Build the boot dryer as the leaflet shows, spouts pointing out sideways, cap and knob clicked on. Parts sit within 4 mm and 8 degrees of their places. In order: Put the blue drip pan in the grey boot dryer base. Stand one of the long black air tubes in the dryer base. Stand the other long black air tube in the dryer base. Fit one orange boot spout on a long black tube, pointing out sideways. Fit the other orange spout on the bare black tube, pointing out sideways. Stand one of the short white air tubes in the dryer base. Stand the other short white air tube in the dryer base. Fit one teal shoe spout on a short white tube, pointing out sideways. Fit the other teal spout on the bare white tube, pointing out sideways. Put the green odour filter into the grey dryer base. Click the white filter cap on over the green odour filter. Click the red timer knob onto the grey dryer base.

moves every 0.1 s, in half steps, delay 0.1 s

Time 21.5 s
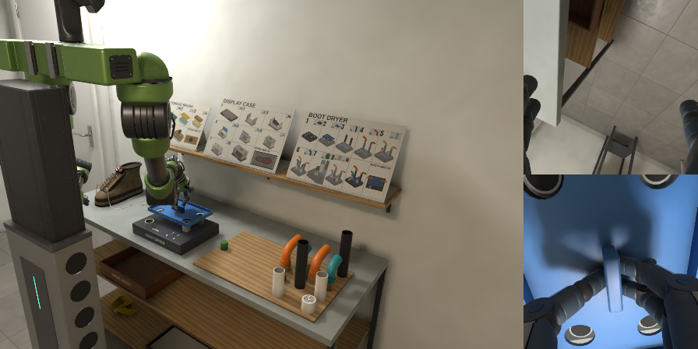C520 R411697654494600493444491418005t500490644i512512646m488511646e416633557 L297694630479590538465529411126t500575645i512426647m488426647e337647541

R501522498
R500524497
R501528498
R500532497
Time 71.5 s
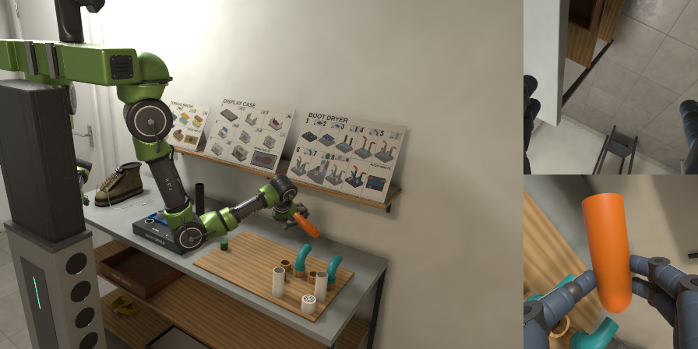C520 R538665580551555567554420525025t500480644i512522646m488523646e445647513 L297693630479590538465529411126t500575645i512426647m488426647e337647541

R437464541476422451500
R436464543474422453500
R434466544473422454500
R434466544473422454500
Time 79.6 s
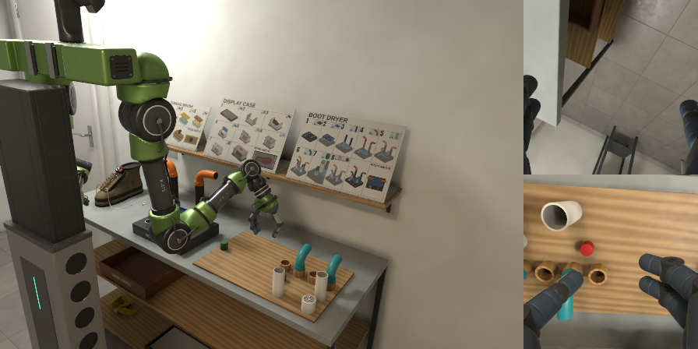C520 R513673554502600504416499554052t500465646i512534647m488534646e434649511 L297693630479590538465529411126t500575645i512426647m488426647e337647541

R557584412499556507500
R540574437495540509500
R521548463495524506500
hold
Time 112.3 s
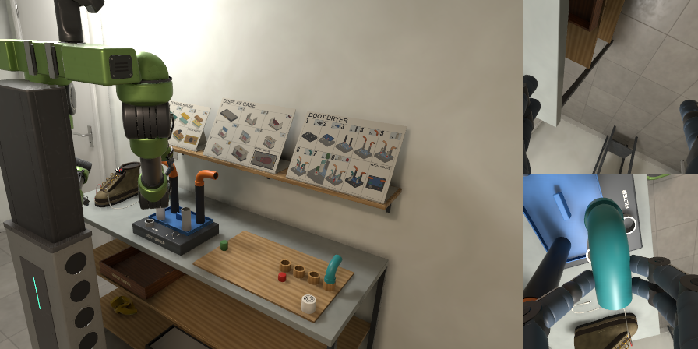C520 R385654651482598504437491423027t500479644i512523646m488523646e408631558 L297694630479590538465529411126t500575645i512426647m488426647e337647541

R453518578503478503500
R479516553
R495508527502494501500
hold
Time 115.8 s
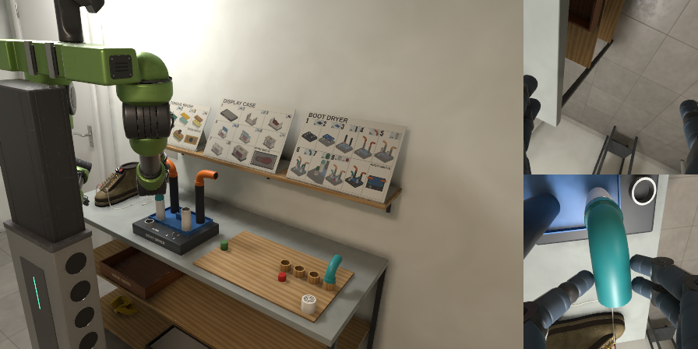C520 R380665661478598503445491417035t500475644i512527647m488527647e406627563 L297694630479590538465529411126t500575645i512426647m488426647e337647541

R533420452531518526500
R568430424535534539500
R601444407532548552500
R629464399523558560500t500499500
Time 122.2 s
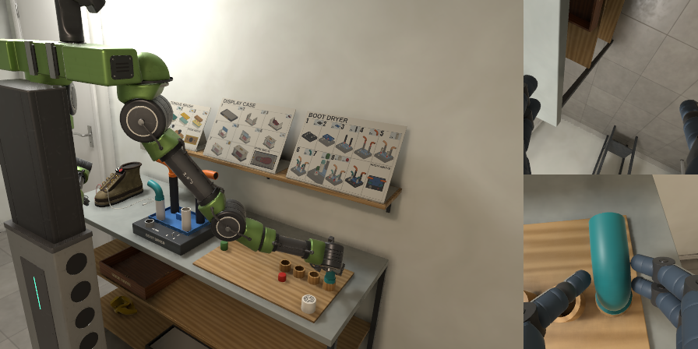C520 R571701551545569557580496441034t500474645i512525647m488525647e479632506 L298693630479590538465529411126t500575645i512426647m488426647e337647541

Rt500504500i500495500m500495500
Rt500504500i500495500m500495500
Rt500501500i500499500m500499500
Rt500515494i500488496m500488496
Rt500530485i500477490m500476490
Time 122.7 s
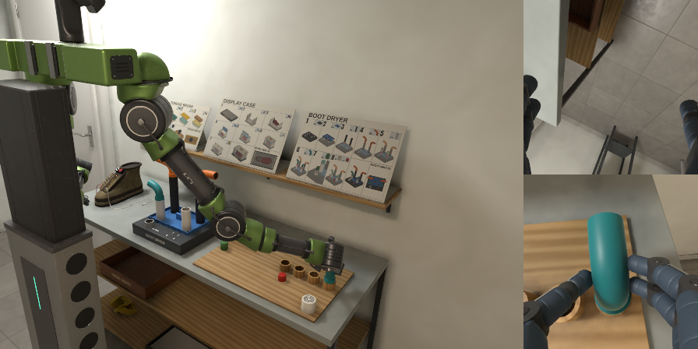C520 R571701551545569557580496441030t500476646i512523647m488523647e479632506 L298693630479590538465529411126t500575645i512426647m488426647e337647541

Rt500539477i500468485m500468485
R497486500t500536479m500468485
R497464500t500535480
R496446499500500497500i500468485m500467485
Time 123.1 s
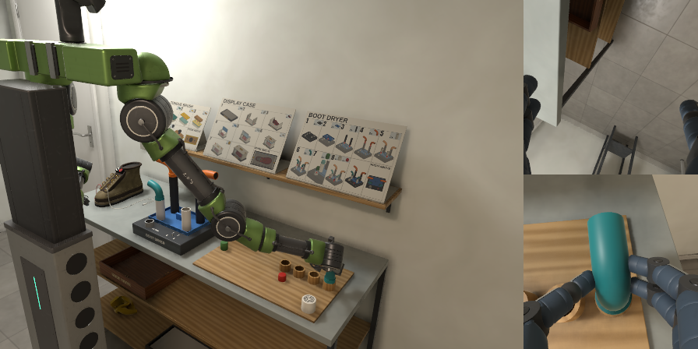C520 R571701551545569557580496440025t500480643i512522646m488522646e478633506 L298693630479590538465529411126t500575645i512426647m488426647e337647541

R492434501499498492500t500534481
R481438505495490478500
R464446512489478460500
R448458519482464443500
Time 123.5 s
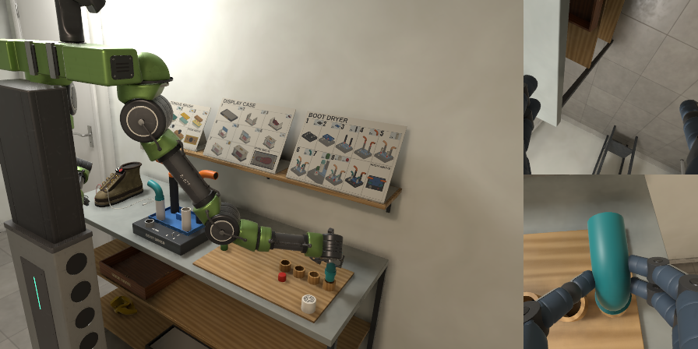C520 R570691552548566557581490443025t500479643i512522646m488522647e471637506 L298693630479590538465529411126t500575645i512426647m488426647e337647541

R435464524475454433500
R427468528470446430500
R422470531467442431500
R419472532466438435500
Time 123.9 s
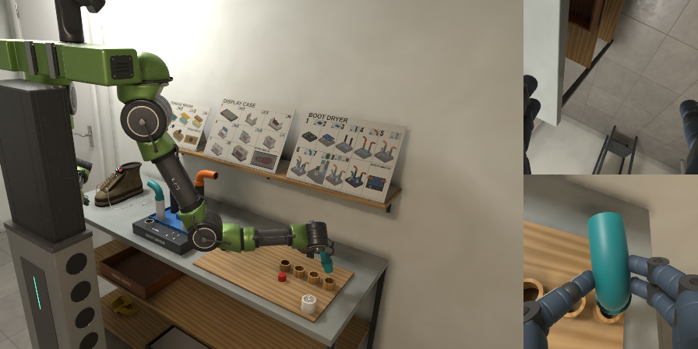C520 R560685556556555562582453469025t500479643i512522646m488522647e456644507 L298693630479590538465529411126t500575645i512426647m488426647e337647541

R418474533466436438500
R418476533463432441500
R417476535464430444500
R415476536462428445500
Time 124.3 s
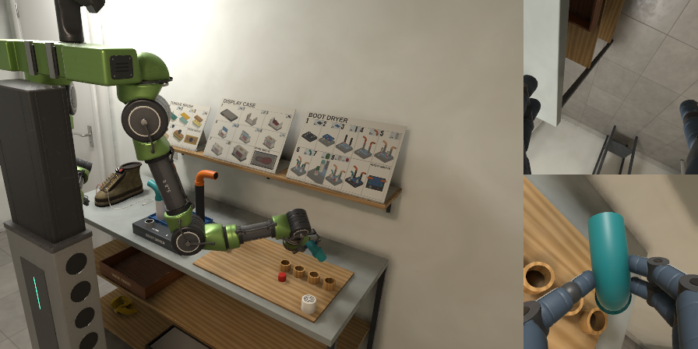C520 R545680562548550572560421514025t500479643i512522646m488522647e445647508 L297693630479590538465529411126t500575645i512426647m488426647e337647541

R414476535461428450500
R412476536462426452500
R414476538462424455500
R413476539461424457500
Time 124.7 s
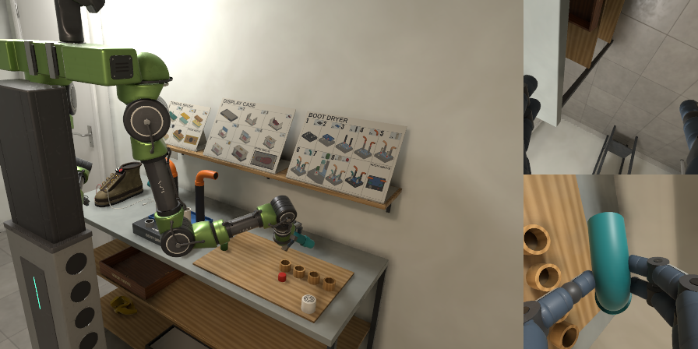C520 R531677569531555578522417550025t500479643i512522646m488522647e437649508 L297693630479590538465529411126t500575645i512426647m488426647e337647541

R413476539459422458500
R410476542461422460500
R410476542461420462500
R409476544460420464500
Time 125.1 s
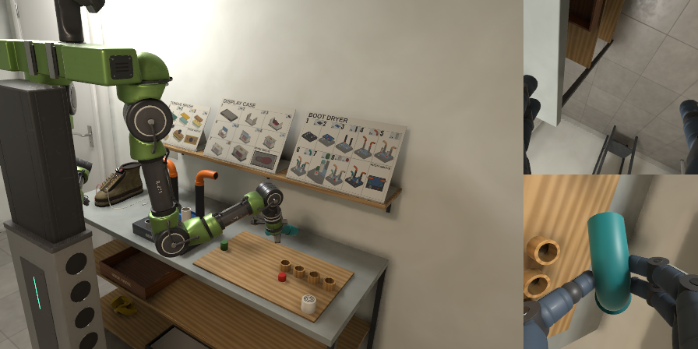C520 R518674574513566574482428567025t500479643i512522646m488522647e433649509 L297693630479590538465529411126t500575645i512426647m488426647e337647541

R406476544459420465500
R405476546460420467500
R402478549462418468500
R401478550460418470500
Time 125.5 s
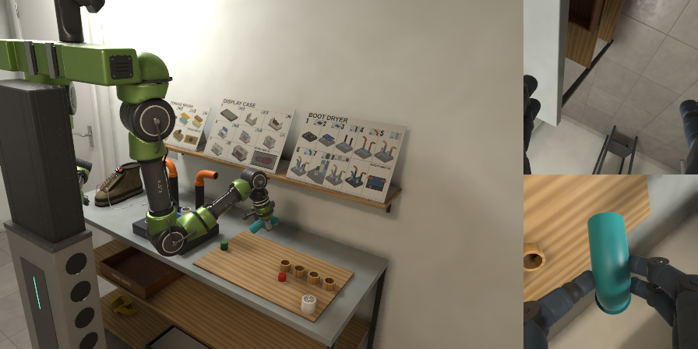C520 R502670582497581559439452563025t500479643i512522646m488522647e431649510 L297693630479590538465529411126t500575645i512426647m488426647e337647541

R400478552460418470500
R397478552459418468500t500534482i500468484m500467483
R394478555460418470500
R390478557460418470500
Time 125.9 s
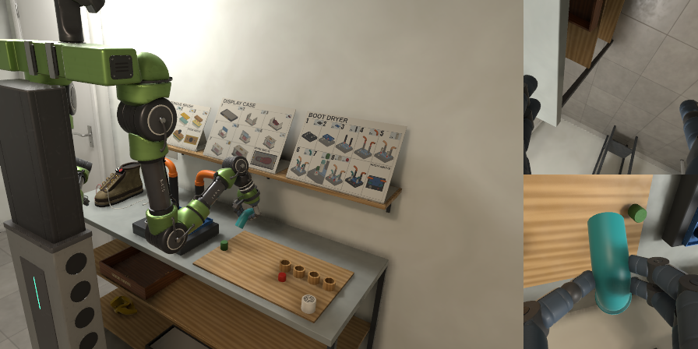C520 R485667590491593535409478535025t500479643i512522646m488522646e430649514 L297693630479590538465529411126t500575645i512426647m488426647e337647541

R386478559459418471500
R382478560457420470500
R378478565456420469500
R373480568454422467500
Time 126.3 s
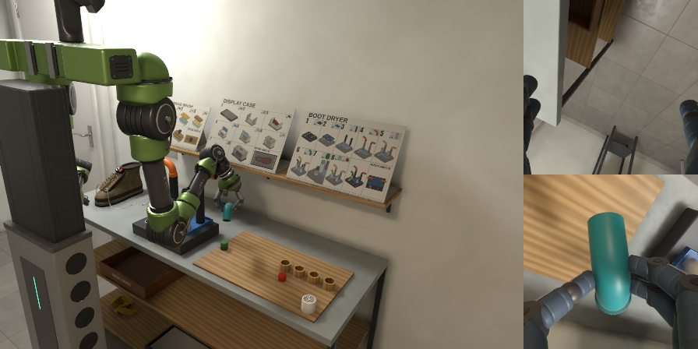C520 R465664601500600505401501487025t500479643i512521646m488522646e428648521 L297694630479590538465529411126t500575645i512426647m488426647e337647541

R368480575452424467500
R362482578449428468500
R358482583446430465500
R360486589441436464500
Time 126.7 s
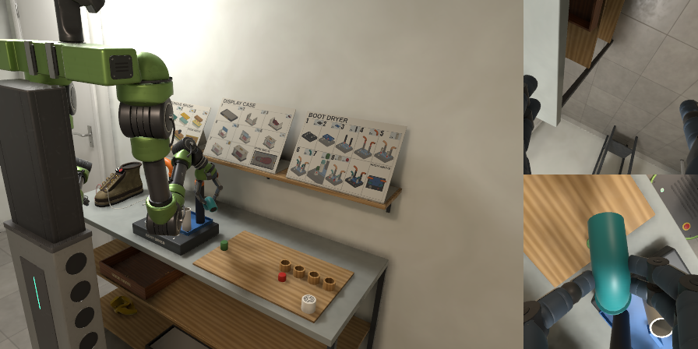C520 R446661611519597483414509450025t500479643i512521646m488522646e422644536 L297694630479590538465529411126t500575645i512426647m488426647e337647541

R367492595436444465500
R393496591436458468500
R429504579441472474500
R465506554456486481500
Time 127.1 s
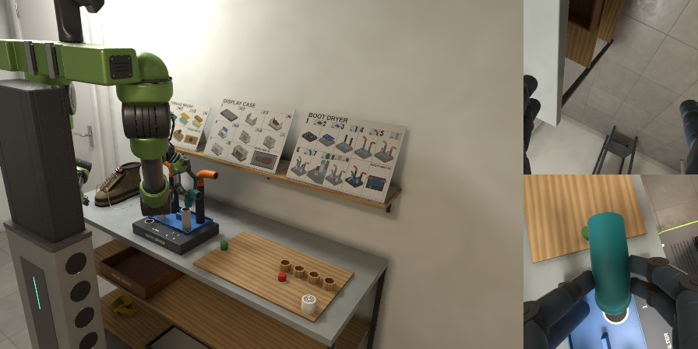C520 R426660626547579460434501425025t500479643i512521646m488522646e409633556 L297694630479590538465529411126t500575645i512426647m488426647e337647541

R487506528474494491500
R499502507
hold
hold
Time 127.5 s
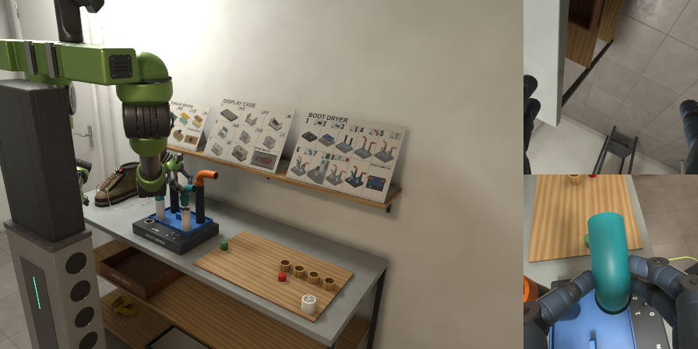C520 R423660631553569450437492422025t500479643i512521646m488522646e407627563 L297694630479590538465529411126t500575645i512426647m488426647e337647541

hold
hold
hold
R503500497t500533483i500468484
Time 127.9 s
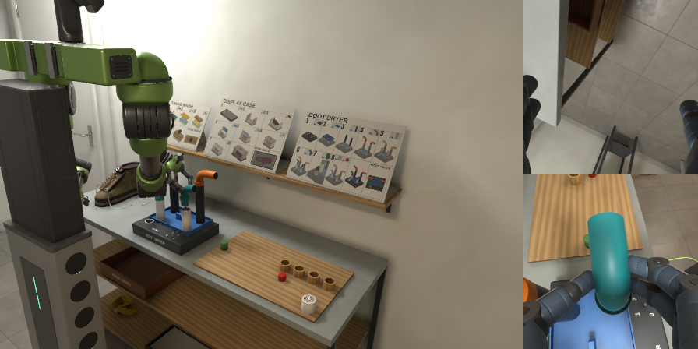C520 R423660631553569451437492422025t500479643i512521646m488522646e407627562 L297694630479590538465529411126t500575645i512426647m488426647e337647541

hold
R504500495
hold
hold
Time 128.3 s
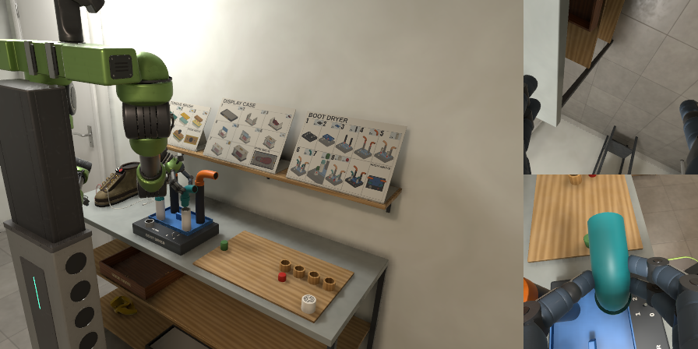C520 R423661631553569451437492422025t500479644i512521646m488521646e407628562 L297694630479590538465529411126t500575645i512426647m488426647e337647541

hold
R500506497503498497500
R500516497504496495500
R499522494
R501524496503496497500
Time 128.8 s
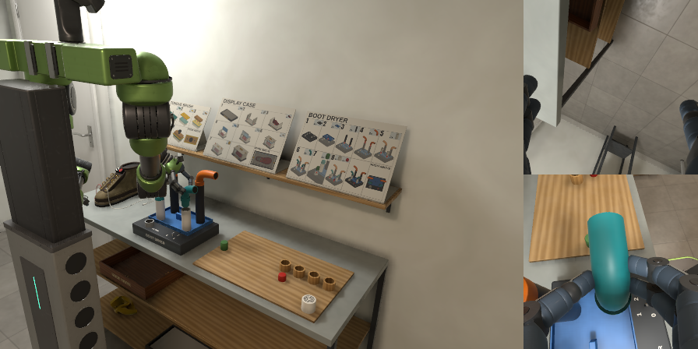C520 R423663631555569452438494421025t500479644i512521646m488521646e407628561 L297694630479590538465529411126t500575645i512426647m488426647e337647541

R501522496
R500522497
R500524497
R500526497
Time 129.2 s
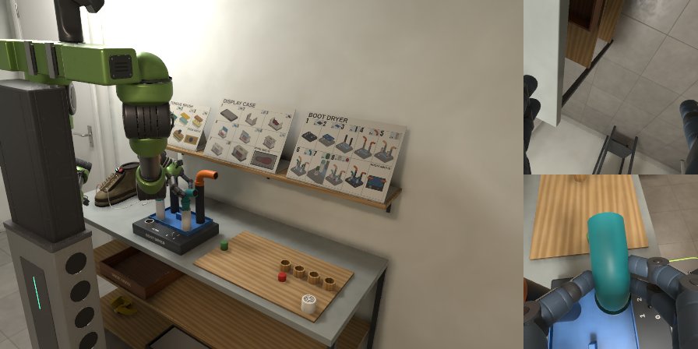C520 R423667631556569453439495421025t500479644i512521646m488521646e407629560 L297694630479590538465529411126t500575645i512426647m488426647e337647541

R501530498
R501530498
R500522497
R501512496
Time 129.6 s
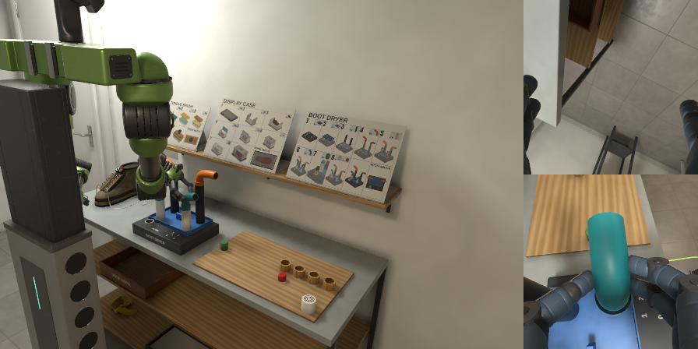C520 R423672631556568453439495421025t500479644i512521646m488521646e407629561 L297694630479590538465529411126t500575645i512426647m488426647e337647541

hold
hold
R501500498t500518494i500483494m500482494
Rt500501500i500499500m500500501
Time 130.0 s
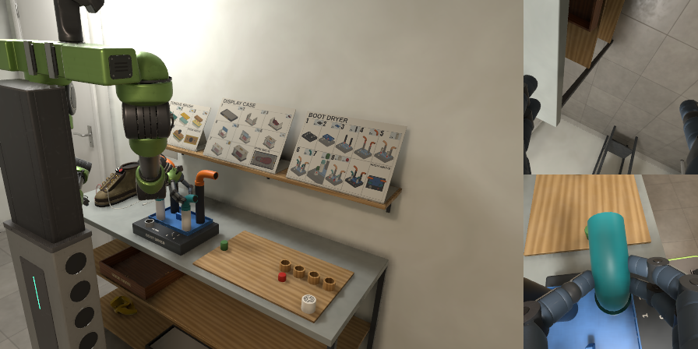C520 R423672631556569453439495421027t500478644i512522646m488522647e407629561 L297694630479590538465529411126t500575645i512426647m488426647e337647541

Rt500499500i500501500m500501500
R498496499t500498500i500503500m500503500
R488482508t500497499i500503499m500503499
R473464519t500494500i500505500m500505500
R461444528510500503500t500494501i500505500m500505500
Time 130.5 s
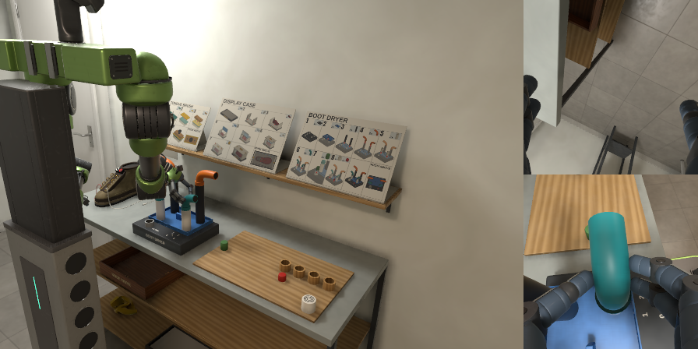C520 R422671632556569453439495421033t500475644i512525646m488525646e406627562 L297694630479590538465529411126t500575645i512426647m488426647e337647541

R460432524522500508500
R477432502543502515500
R503440474557506522500
R536458441568516528500
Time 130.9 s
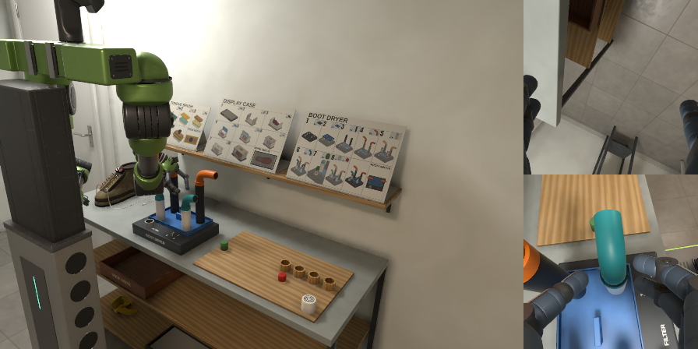C520 R417661636552577464439504421042t500470645i512529646m488529647e406630559 L297694630479590538465529411126t500575645i512426647m488426647e337647541

R565476416572526532500
R586498400570538535500
R600518396566548537500
R606538401557558537500
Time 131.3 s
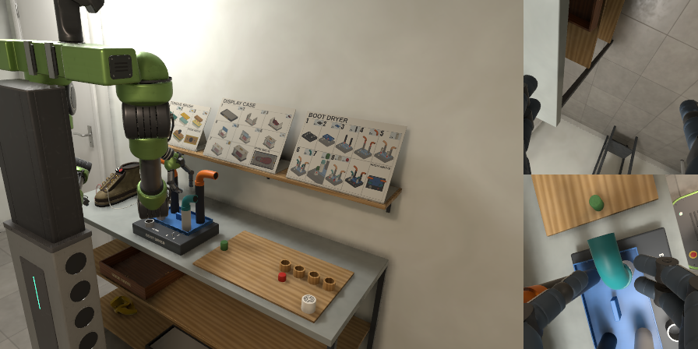C520 R428658622529595496423521440042t500470645i512529646m488529647e416644537 L297693630479590538465529411126t500575645i512426647m488426647e337647541

R607554409549564538500
R608572423540572536500
R607590438533576535500
R604608456523576532500
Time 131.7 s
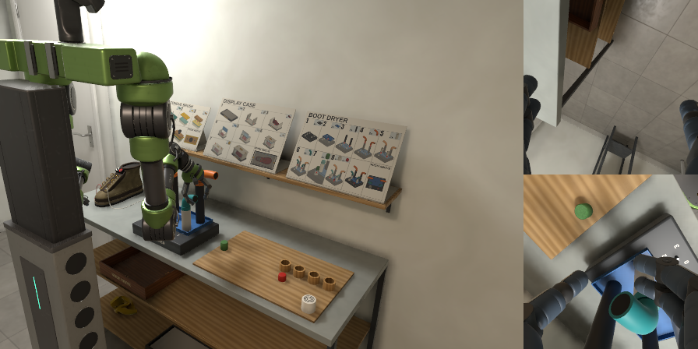C520 R446669610510599514403513479042t500470645i512529646m488529647e424649518 L297694630479590538465530411126t500575645i512426647m488426647e337647541

R597620474513572529500
R588630495499562523500
R577632514487550518500
R562620526476534514500
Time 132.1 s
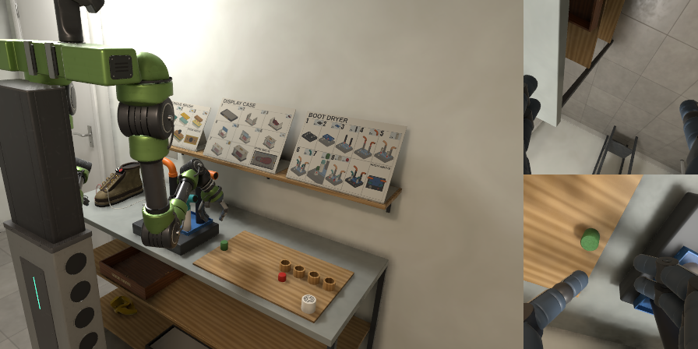C520 R459687607501599516401499513042t500470645i512529646m488529647e427649519 L297693630479590538465530411126t500575645i512426647m488426647e337647541

R545600530473522511500
R528566523476512506500
R513536513
hold
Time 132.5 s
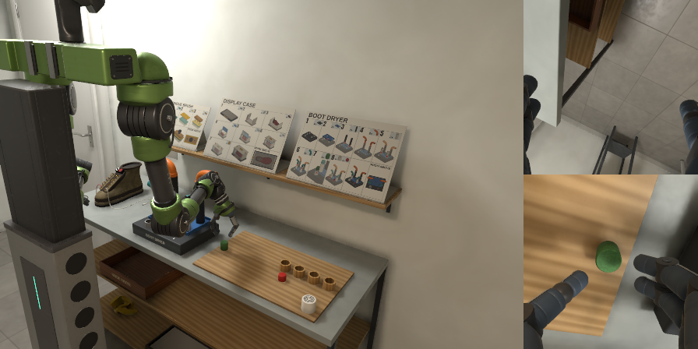C520 R467704612496600501404496527042t500470645i512529646m488529647e431645532 L297694630479590538465529411126t500575645i512426647m488426647e337647541

hold
hold
R500498497
R501504498
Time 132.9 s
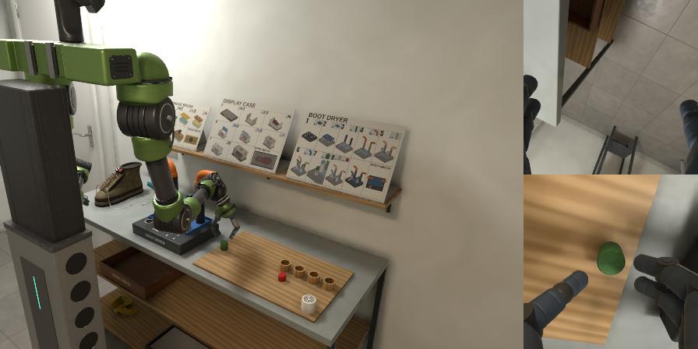C520 R467704612496600501404496527042t500470645i512529646m488529647e431645532 L297694630479590538465530411126t500575645i512426647m488426647e337647541

R498520499
R498538499
R498548499502498501500
R500546497
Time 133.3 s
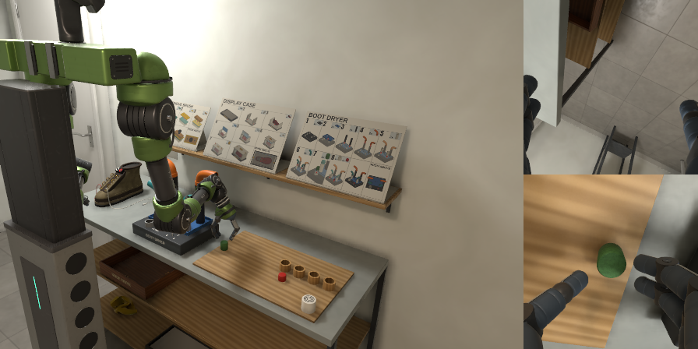C520 R467708612496600501404496527042t500470645i512529646m488529647e431645533 L297694630479590538465529411126t500575645i512426647m488426647e337647541

R500530497
R500516497
hold
hold
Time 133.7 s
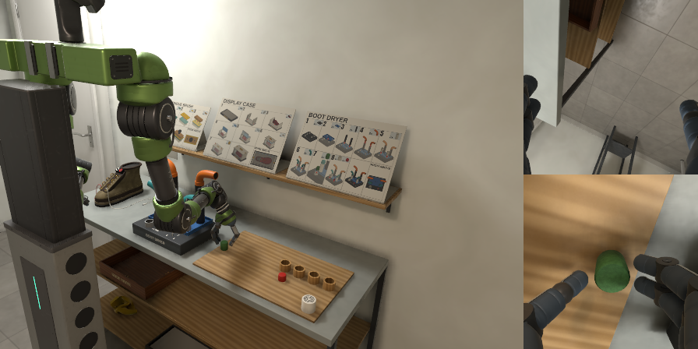C520 R467713612496600501404496526042t500470645i512529646m488529647e431645533 L297694630479590538465529411126t500575645i512426647m488426647e337647541

hold
Rt500501500i500499500m500498500
Rt500504500i500496500m500495500
hold
Rt500504500i500496500m500495500
Rt500504500i500496500m500495500
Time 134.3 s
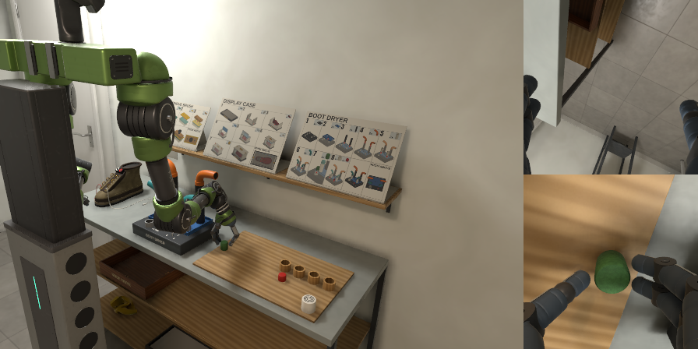C520 R467713612496600501404496526035t500473645i512526646m488525647e431645533 L297694630479590538465529411126t500575645i512426647m488426647e337647541

Rt500504500i500496500m500495500
Rt500504500i500496500m500495500
Rt500504500i500496500m500495500
Rt500499500i500496500m500500499
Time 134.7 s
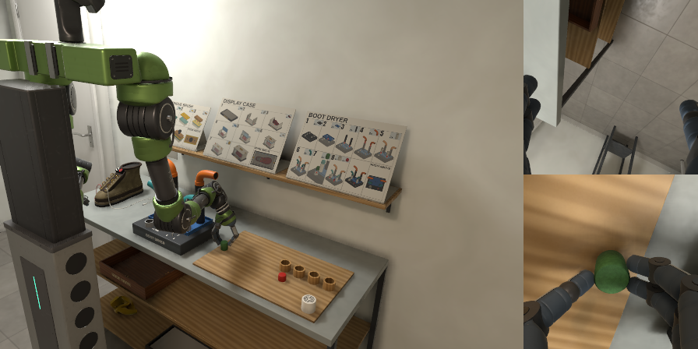C520 R467713612496600501404496526027t500477645i512522646m488521647e431645533 L297694630479590538465529411126t500575645i512426647m488426647e337647541

Ri500499500m500500499
Rt500511496i500493498m500491497
Rt500527488i500482493m500479492
R500498497t500530486i500479492m500476491
